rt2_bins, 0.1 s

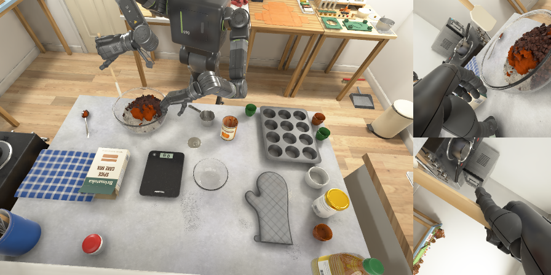R 491 -230 382, -35 -91 -23, 94 -33 -10, 0, tips 65 98 76, 23 44 58, 5 45 53, -13 42 47, -28 38 45. L 533 90 183, 23 -19 -95, -22 94 -24, 44, tips 15 -17 124, 21 -76 125, 4 -76 125, -12 -77 122, -28 -79 109. Base. Camera 1067 416 865, -55 -17 -82, -35 94 4

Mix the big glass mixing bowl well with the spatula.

0 128 128 128 128 128 128 255 128 128 128 128 128 128 128 128 128 128 128 128 128 128 128 123 118 125 121 134 107 137 128 128 128 128 128 128 128 128 128 128 128 128 128 128 128 128 128 128
